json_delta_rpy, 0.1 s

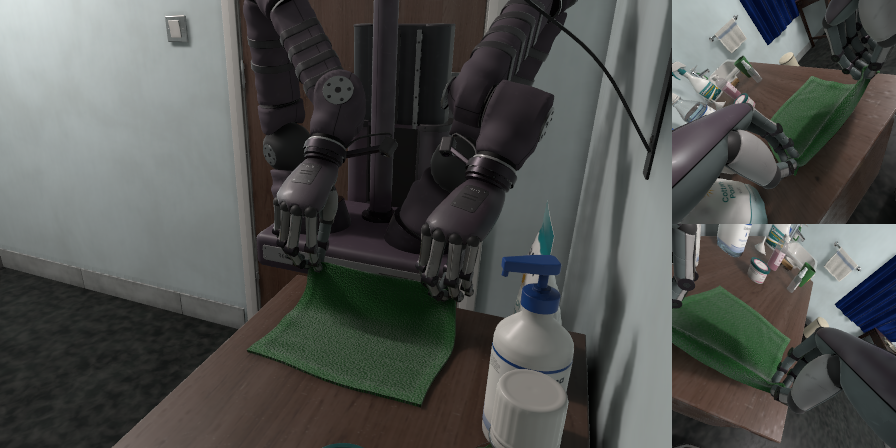R 439 57 885, 0 -1 -100, 100 -5 0, 0, tips 14 32 140, 20 48 142, 2 46 141, -13 42 136, -27 45 121. L 444 250 885, -2 -5 -100, -93 37 0, 0, tips 15 -35 140, 24 -47 143, 6 -47 142, -13 -42 136, -27 -45 121. Camera 1057 362 1226, -85 -37 -38, -40 92 -1

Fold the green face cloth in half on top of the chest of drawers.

{"right": {"position": {"x": 2.7, "y": -0.2, "z": 1.5}}, "left": {"position": {"x": 2.6, "y": -0.5, "z": 1.4}}}
